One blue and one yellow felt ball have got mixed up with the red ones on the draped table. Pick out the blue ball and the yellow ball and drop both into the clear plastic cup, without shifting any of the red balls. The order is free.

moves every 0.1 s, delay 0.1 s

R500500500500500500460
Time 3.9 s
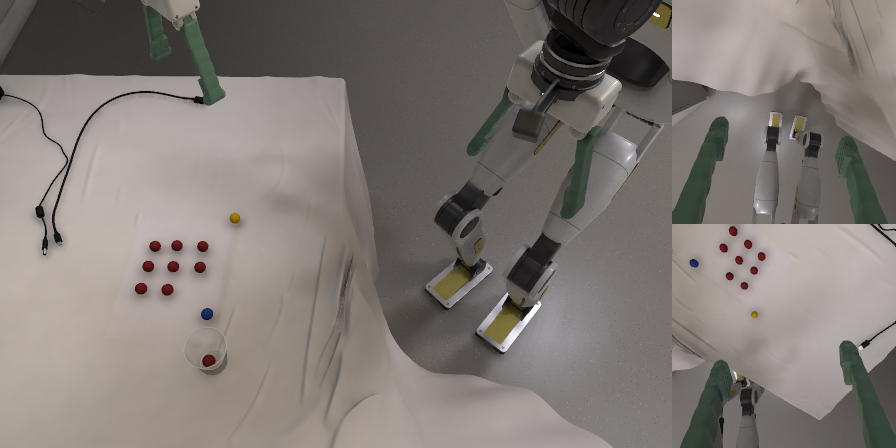C555 R442639416500600500431500572124e466547484 L556633360500600500431500572124e609542312

R502501509500500500460e502497509
R504502522499500499460e504494523
R506502535498500499500e504496539
R508503546497500499460e506499551
R509505551497499498460e510499556
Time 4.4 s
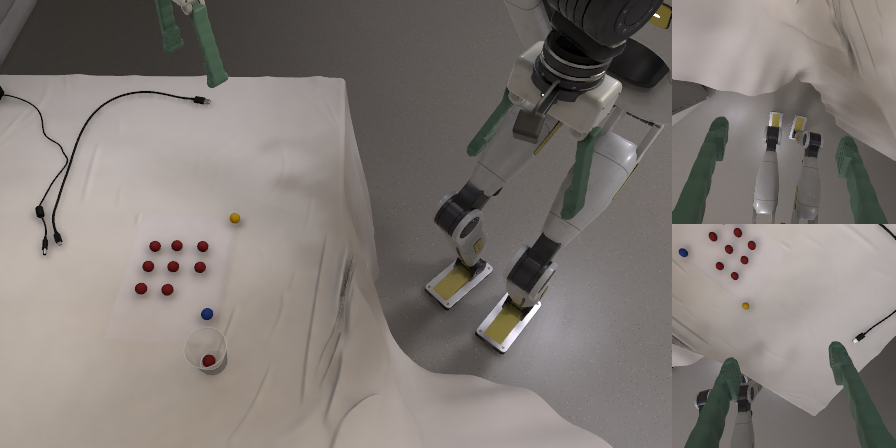C555 R444640431501600497431502572088e468546500 L556633360500600500431500572124e609543312

R509506552497499498460e511505557
R510506551496500498468e510517560
R510508551496500498500
R508508543496500498500
R506506529497500499500
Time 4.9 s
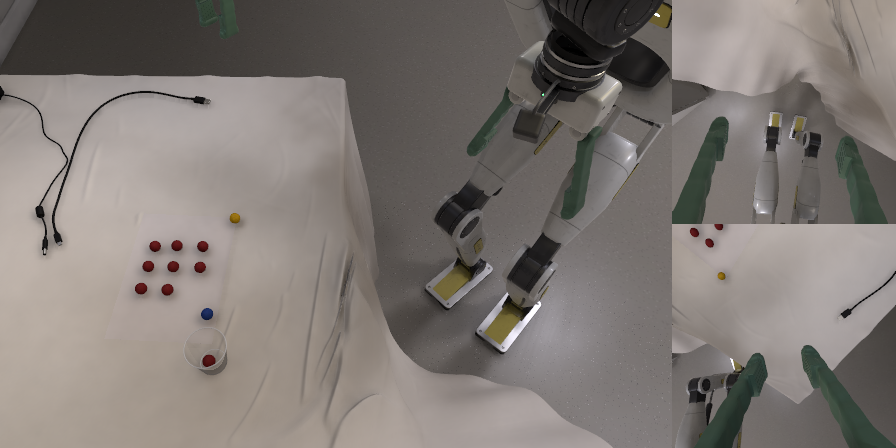C555 R450644458504599488431511571042e474557533 L556633360500600500431500572124e609543312

R504505521498500499500
R503505519498499499500
R503506519497499500500e507525523
R503506517497500500500e508520519
R503505510497500500500e507513513
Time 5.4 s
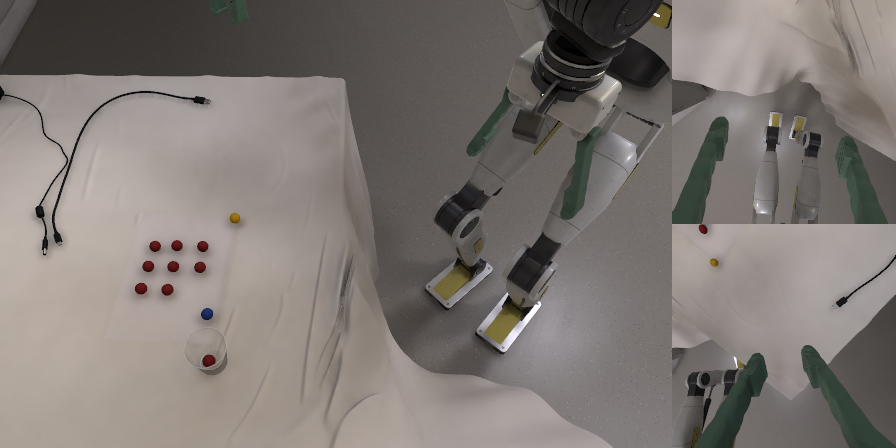C555 R452647468505598481430517570042e478572547 L555633360500600500431500572124e609543312

R502506505498500500500e505511510
R501507503498500500500e504511509
R501507504497500500500e505512509
R501507504496500500500e506514510
R502507503496500500500e506512508
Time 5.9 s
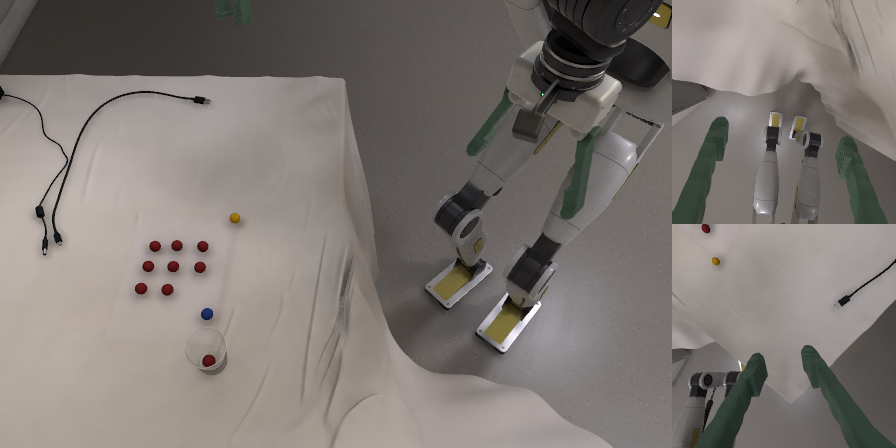C555 R452651471505597475430521568042e481580553 L555633360500600500431500572124e609542312

R502506503497500500500e508504508
R502506503497500500500e510499509
R502508500496500500500e510501510
R500517484494500501500
R498526466493500501500
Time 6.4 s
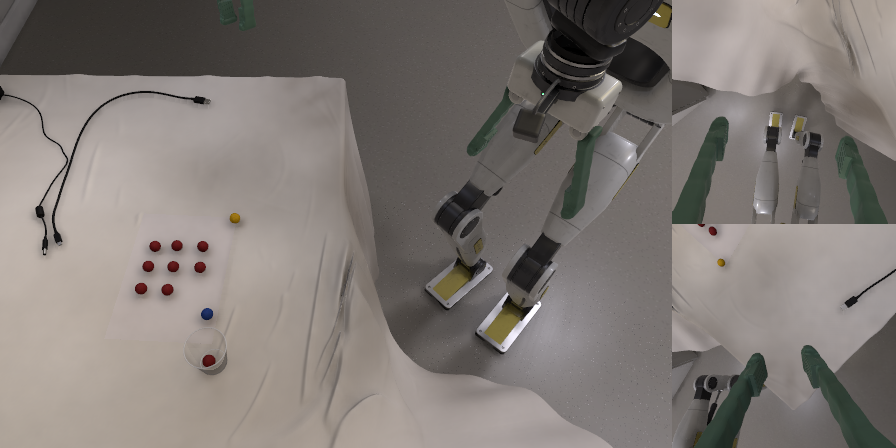C555 R453656469504594467430526566042e484583557 L556633360500600500431500572124e609543312

R497527457494500501500
R496524455
R497522457499501501500e469556464
R497520458500501502500e473540461
R497517462502500502500e476524461
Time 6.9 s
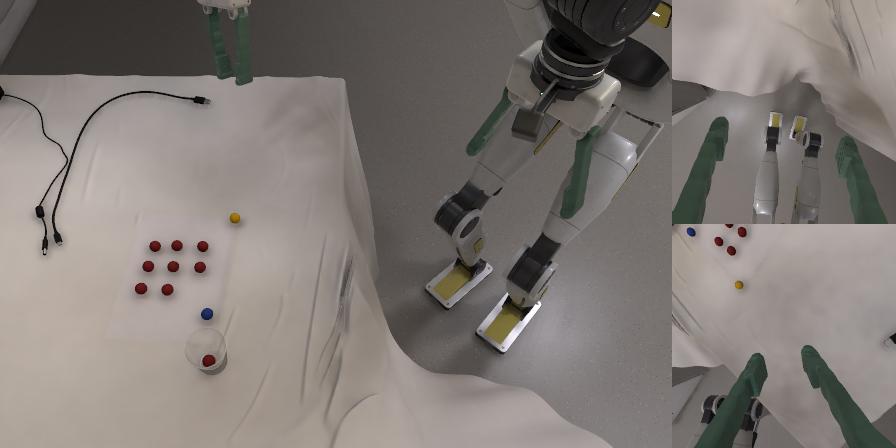C555 R451670445503593462430529565042e469607541 L555633360500600500431500572124e609542312

R498515468503500501500e480512465
R498513472503501501500e484502471
R498513474503501501500e485500470
R498516470504500501500e484502463
R498519465506500501500e482499452
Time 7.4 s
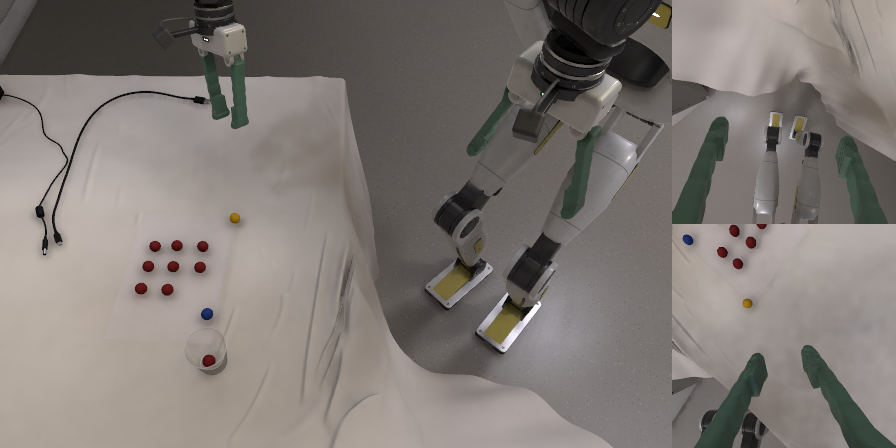C555 R450677430502595468430524567042e461610526 L556633360500600500431500572124e609543312

R498522461508501501500e482494443
R499524459511501501500e484490433
R500525460513501501500e488487426
R500524464513501502500e495487427
R500520471512501502500e501488436
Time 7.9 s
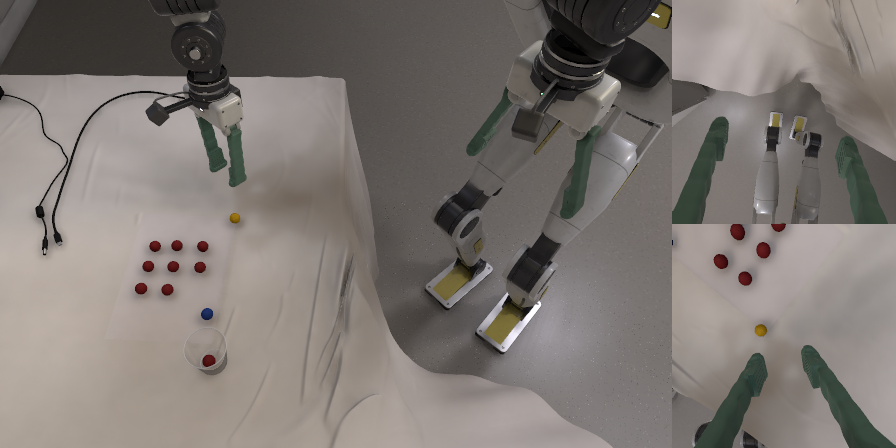C555 R449691407501599489430508571042e452606485 L555633360500600500431500572124e609542312

R500515480510501501500e504488450
R501510489507501500500e504491467
hold
R500500499500500501500
hold
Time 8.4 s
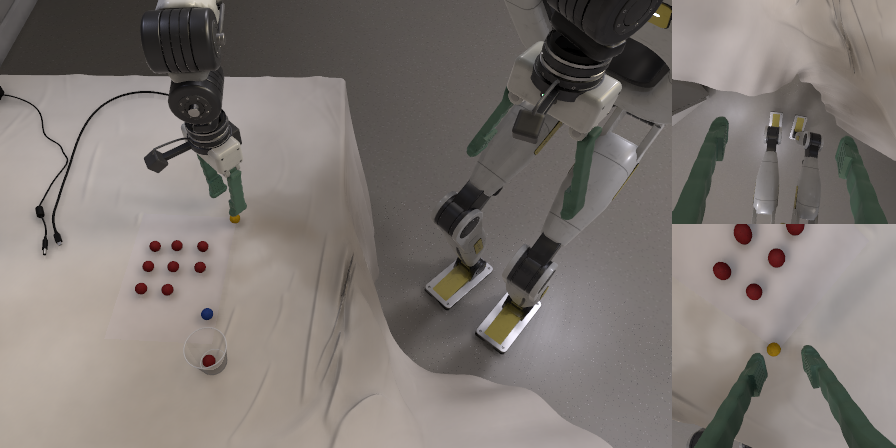C555 R449696401500600500431500573042e453602469 L556633360500600500431500572124e609542312

hold
R504499497
R509498494e501494495
R510499494e501492493
R508502494e501494493
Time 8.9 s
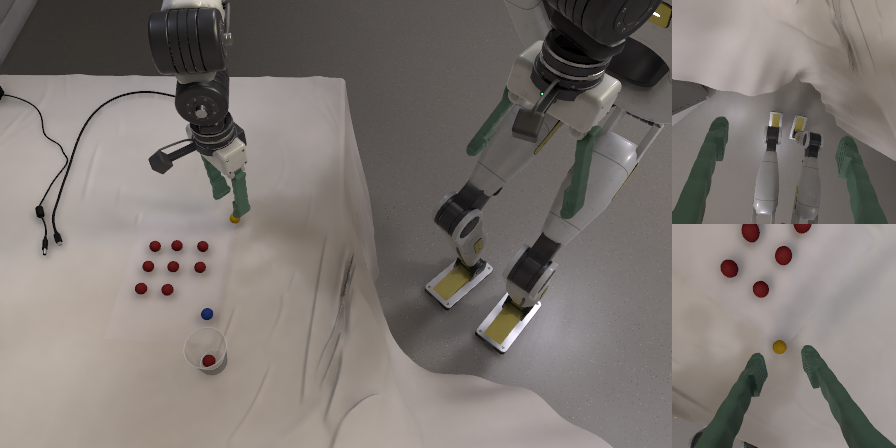C555 R452695399500600500431500572042e453601468 L555633360500600500431500572124e609542312

R505508497e501495495
R501513499e501496497
R500514500e501497497
R500512500e500501498
R500508500e500499498
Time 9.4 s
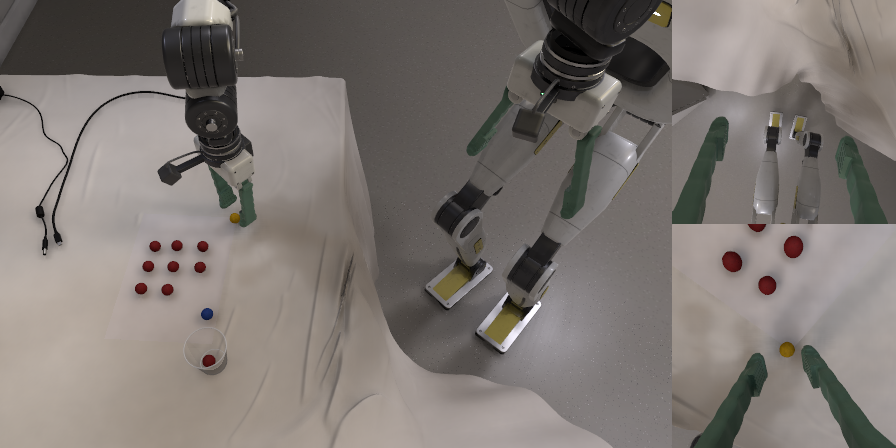C555 R453701398500600500431500572042e454598465 L555633360500600500431500572124e609542312

R500505501e500498499
R500502500e500498500
Re500500500
hold
R499500500
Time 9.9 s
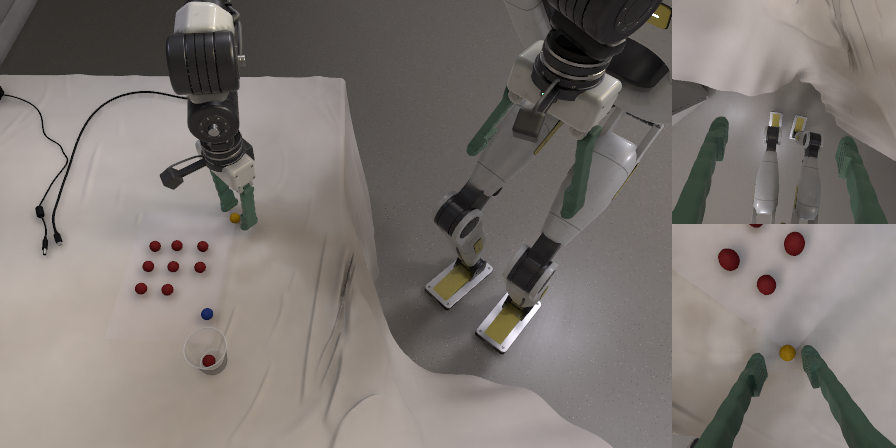C555 R453703398500600500431500572042e454598464 L555633360500600500431500572124e609543312

R499500500500500500468
R500500500
hold
hold
hold
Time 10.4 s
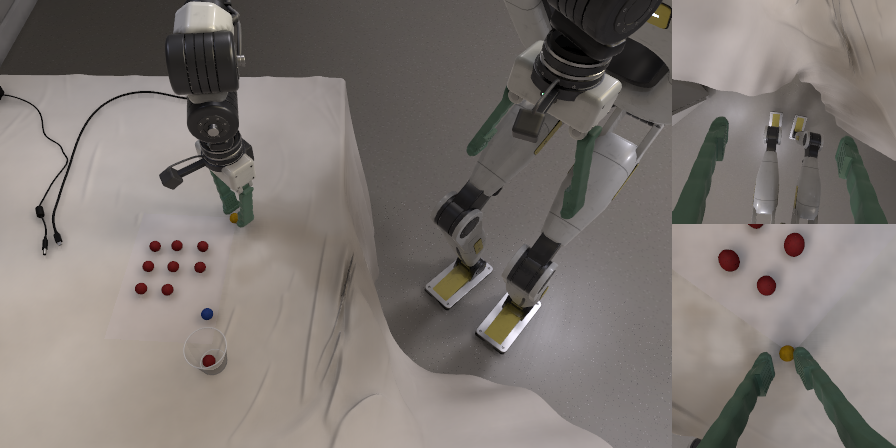C555 R453703398500600500431500572010e454598464 L556633360500600500431500572124e609543312

hold
R500499500
R500492498e501489498
R500483494e502481493
R500475483499499501500e504480487
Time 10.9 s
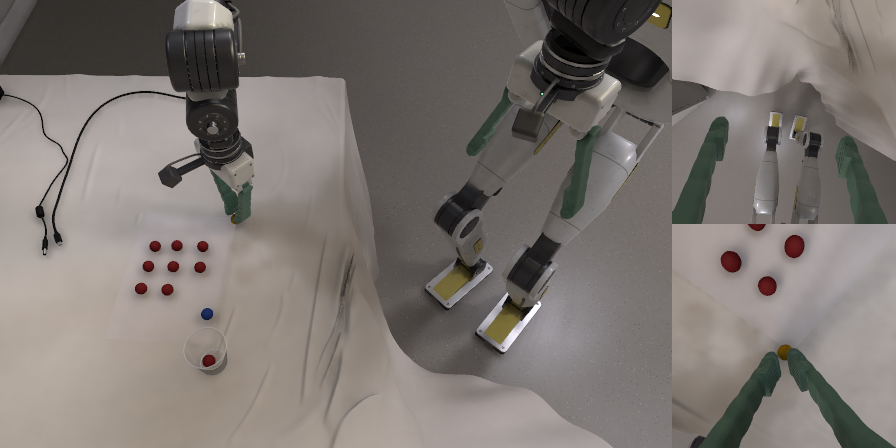C555 R453699397500600500431500572009e454593463 L555633360500600500431500572124e609543312

R500472471498498501500e508475479
R499474459497496502500e512475469
R499479451496495503500e514484465
R500484447496495504500e516492461
R500488446496495504500e519497460
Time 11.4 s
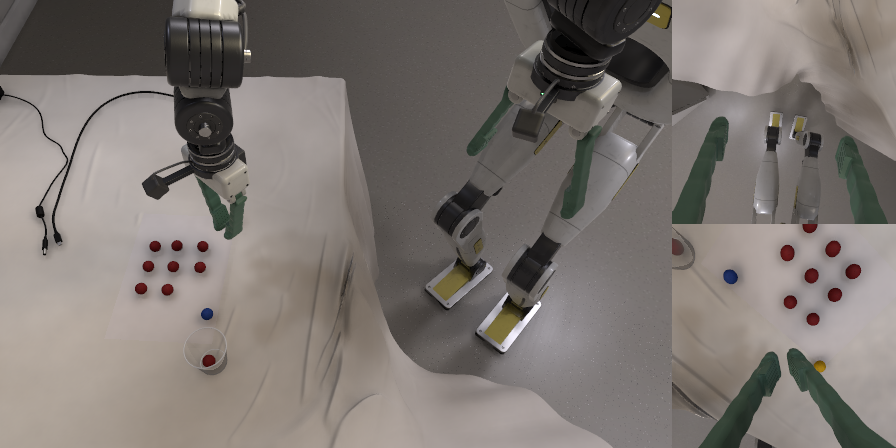C555 R453687374495600494426501567009e461584447 L556633360500600500431500572124e609543312

R499491444495495504500e522498461
R499494444495495505500e524505462
R500498445495495505500
R499500446495495504500
R499503452495495504500
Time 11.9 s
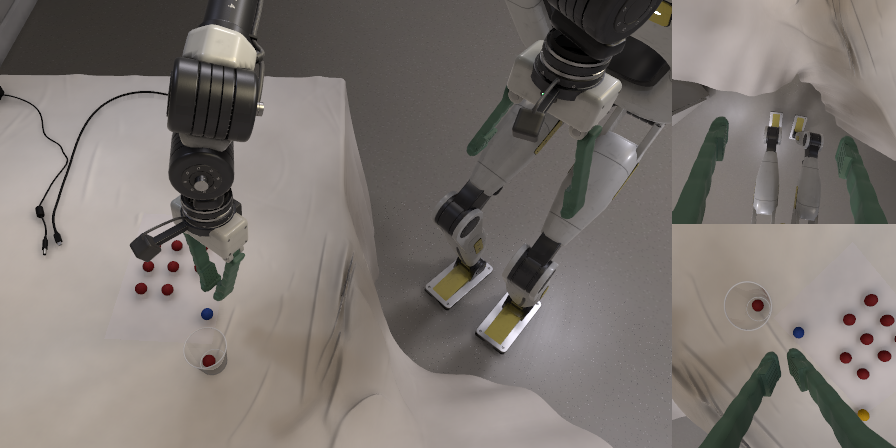C555 R452684344490598485420501560009e476587423 L556633360500600500431500572124e609542312

R499504459496496504500
R499504471497498503500
R499504481497499502500
R498502491498499501500
hold
